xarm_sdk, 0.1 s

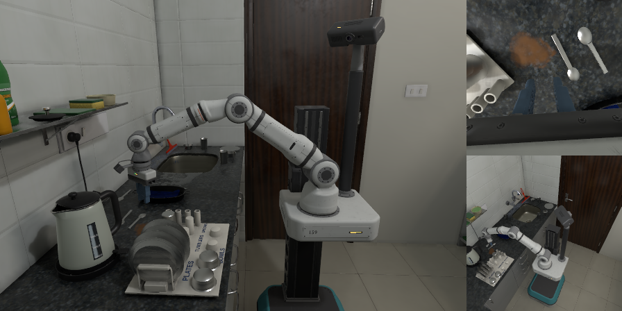R 125 -677 951, -2 -4 -100, -57 -82 4, 26. Base. Camera 1129 -304 1419, -96 -3 -29, -3 100 -2
arm.set_servo_cartesian([124.8, -677.3, 951.0, 177.8, -0.4, -34.8])
arm.set_gripper_position(202)
base.move(0.0, 0.0, 0.0)

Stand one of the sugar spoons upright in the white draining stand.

arm.set_servo_cartesian([97.5, -702.8, 924.0, 179.9, -5.2, -21.4])
base.move(-0.1, 0.0, 0.0)
